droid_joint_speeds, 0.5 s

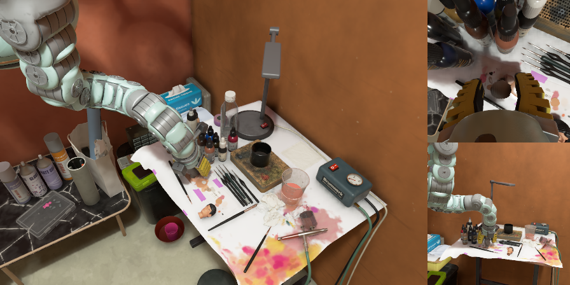R joints -31 -3 -31 32 -41 -36 71, 390 218 723, -13 34 -93, 94 35 0, 52. Torso joints 564. Camera 859 -178 1406, -50 52 -69, 71 70 0

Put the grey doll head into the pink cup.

[0.00, 0.00, 0.00, 0.00, 0.00, 0.00, 0.00, 0.75, 0.000]
